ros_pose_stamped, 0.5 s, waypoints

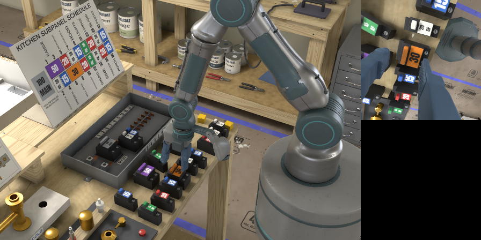R 420 79 952, 1 0 -100, -100 -5 -1, 57. Base. Camera -151 1102 2065, 39 -68 -62, -87 -49 0
pose: {position: {x: 0.4199, y: 0.0788, z: 0.9515}, orientation: {x: -0.724, y: 0.690, z: -0.002, w: 0.002}}
gripper: {position: 0.0570}
base: {forward: 0.0000, left: 0.0000, turn_left: 0.000}

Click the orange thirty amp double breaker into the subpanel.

pose: {position: {x: 0.4211, y: 0.0760, z: 0.9117}, orientation: {x: -0.721, y: 0.693, z: -0.002, w: 0.001}}
base: {forward: -0.0001, left: 0.0001, turn_left: 0.000}
